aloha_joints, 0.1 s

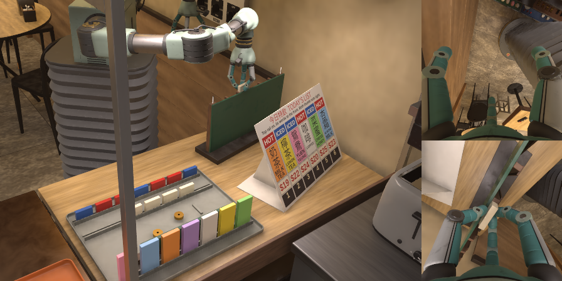R joints 97 19 -91 86 -129 119 65, 545 -94 237, 4 -12 -99, -77 63 -11, 11, tips 0 -17 146, 10 7 145, -9 7 145. L joints -25 130 35 142 -86 76 -45, 299 263 288, 0 0 -100, 0 -100 0, 142, tips 0 82 147, 71 -41 147, -71 -41 147. Torso joints 455. Base. Camera 525 -1626 974, -5 84 -54, 100 9 5
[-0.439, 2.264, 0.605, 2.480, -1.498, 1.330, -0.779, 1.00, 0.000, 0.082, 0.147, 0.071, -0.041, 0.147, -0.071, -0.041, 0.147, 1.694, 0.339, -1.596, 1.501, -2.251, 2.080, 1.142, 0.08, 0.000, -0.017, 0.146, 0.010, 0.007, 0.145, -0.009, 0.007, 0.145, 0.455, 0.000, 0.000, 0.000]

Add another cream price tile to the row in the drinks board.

[-0.439, 2.264, 0.605, 2.480, -1.498, 1.330, -0.779, 1.00, 0.000, 0.082, 0.147, 0.071, -0.041, 0.147, -0.071, -0.041, 0.147, 1.694, 0.338, -1.596, 1.501, -2.252, 2.080, 1.142, 0.14, 0.000, -0.020, 0.146, 0.017, 0.010, 0.146, -0.017, 0.010, 0.146, 0.455, 0.000, 0.000, 0.000]
